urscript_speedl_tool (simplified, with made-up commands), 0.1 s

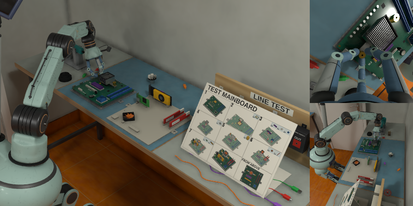R -302 1106 2014, 26 93 -27, -51 -11 -86, 17, tips 0 -14 147, 16 9 147, -14 9 147. Base. Camera 1148, 0 54 84, 100 0 0

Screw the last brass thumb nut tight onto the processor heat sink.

speedl(in_tool([-0.004, 0.000, 0.000, 0.05, -0.04, 1.98]), a=5)
rq_move(253)
set_thumb([0.000, 0.045, -0.028])
set_index([-0.064, -0.026, -0.039])
set_middle([0.045, -0.032, -0.036])
set_base([0.000, 0.000, 0.00])
